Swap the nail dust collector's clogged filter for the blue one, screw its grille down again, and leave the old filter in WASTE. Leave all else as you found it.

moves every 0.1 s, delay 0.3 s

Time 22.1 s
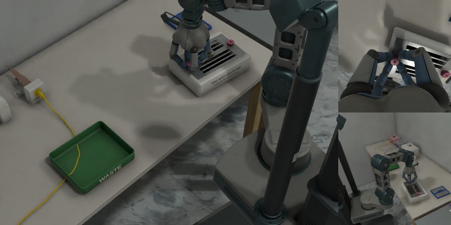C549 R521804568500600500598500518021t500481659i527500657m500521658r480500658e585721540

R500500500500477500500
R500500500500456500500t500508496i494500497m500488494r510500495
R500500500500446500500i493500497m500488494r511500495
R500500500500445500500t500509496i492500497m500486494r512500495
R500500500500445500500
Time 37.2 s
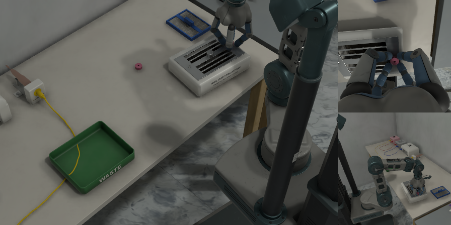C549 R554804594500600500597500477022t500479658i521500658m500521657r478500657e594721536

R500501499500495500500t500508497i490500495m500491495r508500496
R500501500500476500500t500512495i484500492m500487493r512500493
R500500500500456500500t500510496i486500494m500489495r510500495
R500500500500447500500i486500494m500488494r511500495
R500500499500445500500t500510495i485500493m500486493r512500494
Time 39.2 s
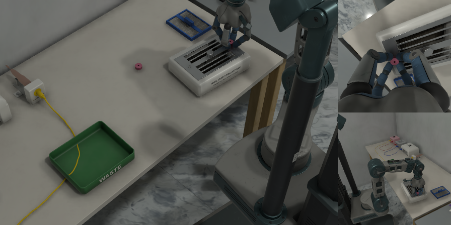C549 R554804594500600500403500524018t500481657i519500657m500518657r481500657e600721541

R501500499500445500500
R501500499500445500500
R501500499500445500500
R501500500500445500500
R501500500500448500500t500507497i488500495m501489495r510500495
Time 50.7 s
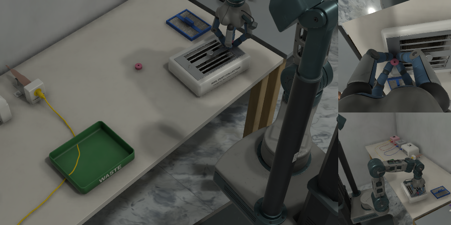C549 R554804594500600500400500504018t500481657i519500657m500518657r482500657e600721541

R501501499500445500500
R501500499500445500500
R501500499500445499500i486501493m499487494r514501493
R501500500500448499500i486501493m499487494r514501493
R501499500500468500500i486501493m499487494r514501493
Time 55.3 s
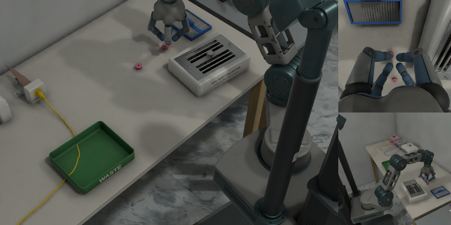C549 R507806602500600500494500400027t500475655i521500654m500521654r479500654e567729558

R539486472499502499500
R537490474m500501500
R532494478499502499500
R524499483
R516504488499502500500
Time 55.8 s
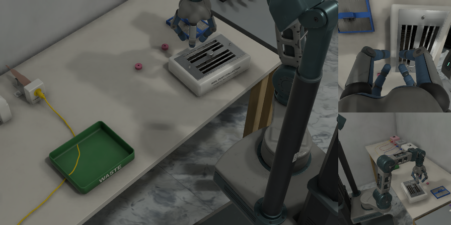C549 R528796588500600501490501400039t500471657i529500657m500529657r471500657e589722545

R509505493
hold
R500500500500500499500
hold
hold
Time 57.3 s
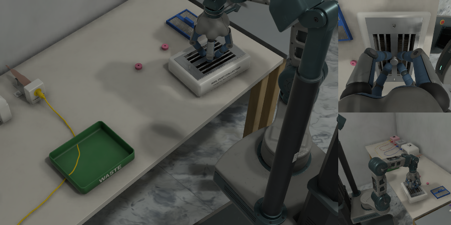C549 R538804581500600500487500401025t500478657i521500657m500522657r479500657e595721541

Rt500502499i495500498m500496498r505500498
Rt500507496i486500493m500488493r514500493
Rt500512493i478500488m500480488r521500488
Rt500514492i477500486m500478487r523500486
Rt500513493i478500487
R500498500r523500487
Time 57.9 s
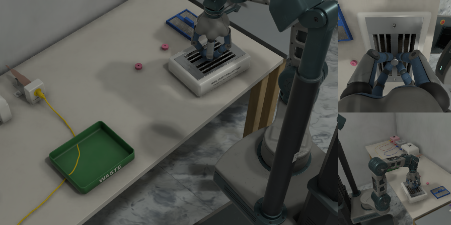C549 R538804581500600500487500401017t500482657i518500657m500518657r482500658e595721541

R500491500
R499484499
R494482495
R488483490
R478484480
R469486471
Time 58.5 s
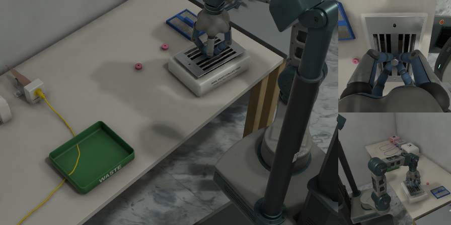C549 R537799580500600500487500401017t500482657i518500657m500518657r482500658e595721541

R463489466
R461493464
R461498464
R460503464
R461509465
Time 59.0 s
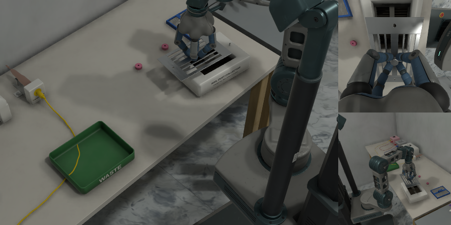C549 R520792565500600500487500401017t500482657i518500657m500518657r482500658e588721541

R463516466e469505500
R468524469e470507499
R473531475e472508498
R480534482
R488534489
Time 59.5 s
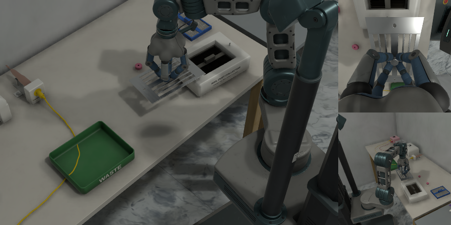C549 R500799546501600500487501401017t500482657i518500657m500518657r482500658e571723540

R495530495
R498525498
R500518500
R500512500m500479488
R500506500t500507495i486500491m500486491r515500491
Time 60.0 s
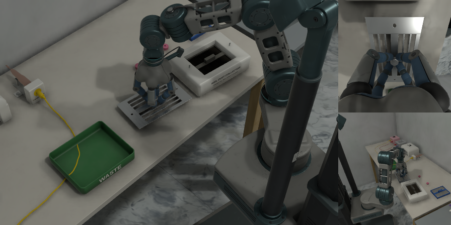C549 R494816540501600500487500401017t500482657i518500657m500518657r482500658e561726539

Rt500497499i500500497m500500497r500500497
R501501501t500490501i511500500m500511500r490500500
Rt500488502i512500501m500512501r488500501
Ri512500502m500512502r488500502
Rt500491502i511500502m500510502r490500501
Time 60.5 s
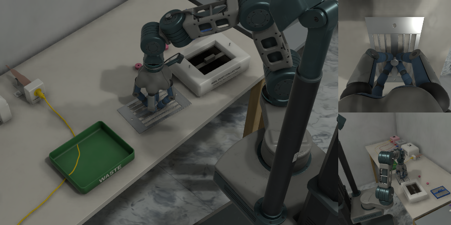C549 R494820540500600500487500401022t500479656i520500656m500520656r480500656e560726539

Ri509500502m500507502r492500501
Rt500495501i507500501
Rt500499500i501500500m500501500r499500500
R500497500t500507498i489500497m500491497r511500497
R501488500t500513495i479500492m500482492r520500492
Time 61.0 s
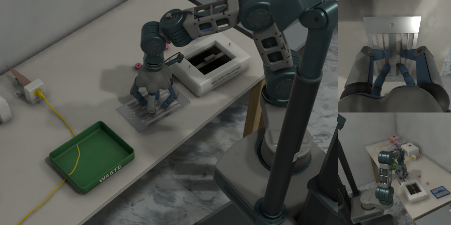C549 R494819540500600500487500401042t500469657i532500657m500530657r468500657e560726539

R504477504t500515494i476500490m500478490r523500490
R511471511t500495502i506500502m500506502r494500502
R520471519m500513506r486500506
R529474527
R535478532i507500503m500507503
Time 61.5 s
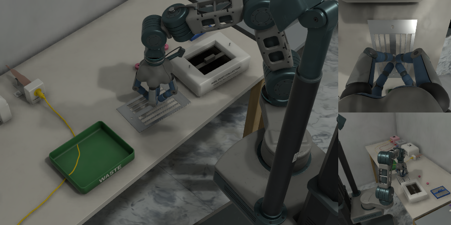C549 R496811542500600500487500401014t500481653i514500651m500514651r486500651e565724540

R537483534
R538487535
R538490535
R539492535
R538495536
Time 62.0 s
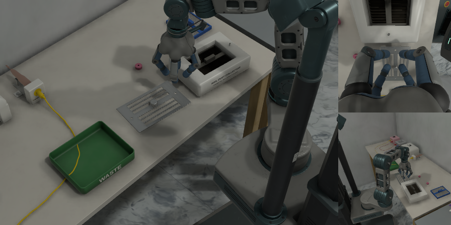C549 R514800559500600500487500401039t500470657i529500657m500529657r471500657e583721542

R536499533
R531503528
R523506521
R514509513
R506508506
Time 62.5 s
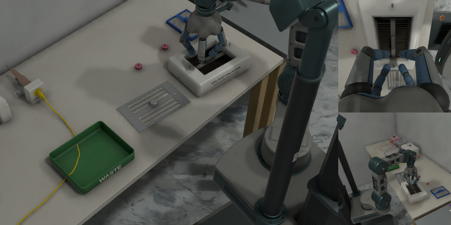C549 R534798577500600500487500401040t500470657i529500658m500529657r471500657e595721541

R502504502
hold
hold
hold
R500510500t500505500i495500500m500495500r504500500
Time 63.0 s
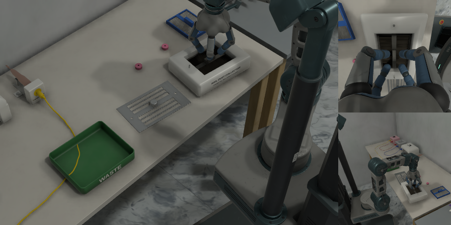C549 R538801581500600500487500401040t500470657i529500658m500529657r471500657e596721541

R500520500
R500520500t500505500i495500500m500495500r505500500
R500515500t500505500i495500500m500495500r505500500
R500508500t500505500i495500500m500495500r505500500
Rt500505500i495500500m500495500r505500500
Rt500505500i495500500m500495500r505500500
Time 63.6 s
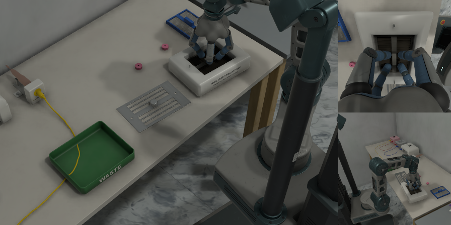C549 R538808581500600500487500401030t500476657i525500658m500524657r475500657e594721542

Rt500499500i495500500m500499500r505500500
R500500500500499500500t500503498i495500498m500496498r504500498
Rt500509495i487500493m500487493r512500493
Rt500515493i480500489m500479489r519500489
Rt500515493i478500487m500478488r521500488
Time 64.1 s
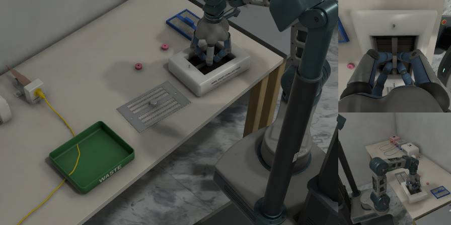C549 R538809581500600500488500401022t500479658i520500658m500520658r480500658e594721543

Ri479500488
hold
R500498500
R500489500
R500478499
R499471498
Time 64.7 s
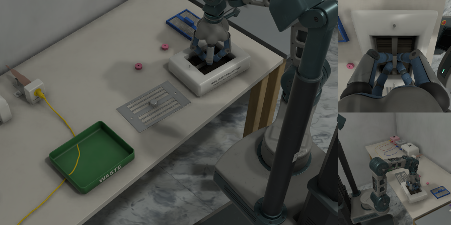C549 R538809581500600500488500401017t500482656i518500657m500518657r482500656e594721542

R495469496
R486473487
R477479477500499500500
R469486468
R464491463
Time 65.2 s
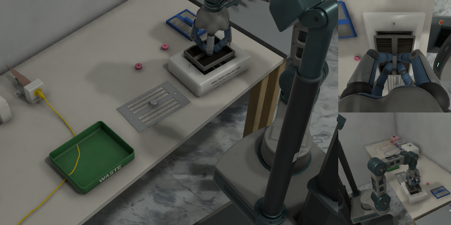C549 R535795578500600500488500401017t500482656i518500657m500518657r482500656e596721540

R462495461499499500500
R462497460
R463500460500499500500
R462501460500498500500
R462502461
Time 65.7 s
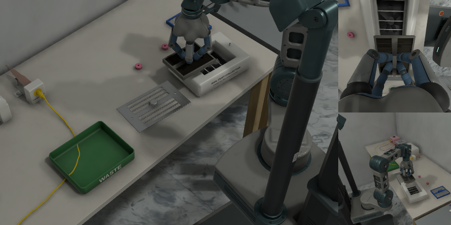C549 R516790559500600500490500401017t500482656i518500657m500518657r482500656e586721540

R462504462
R462505461500499501500e465506494
R462505461e464508492
R463505461499499501500
R463506461
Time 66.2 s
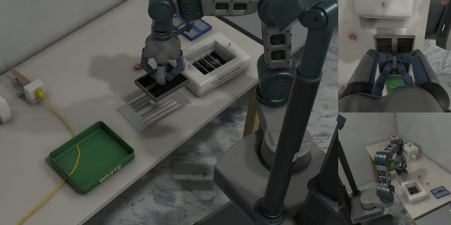C549 R495792537501600501492501400017t500482656i518500657m500518657r482500656e567722538

R463507461500499500500
R463508461500499500500
R462509461500499501500
R463509462500499501500
R463510462
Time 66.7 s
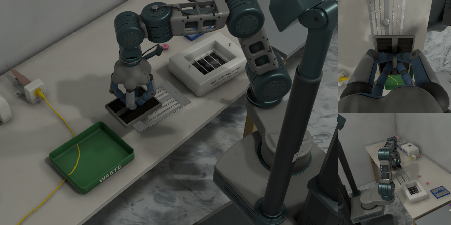C549 R475795515501600500494500400017t500482656i518500657m500517657r482500656e545727530

R464511463499499501500
R469511467
R474510473500499501500
R481510481
R489509488500499501500
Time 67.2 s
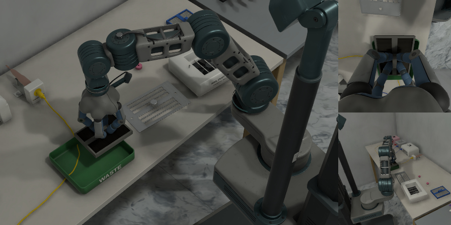C549 R456801495501600500495500400017t500482656i518500657m500517657r482500656e524735518

R495504495
hold
R500500500
hold
R501501500
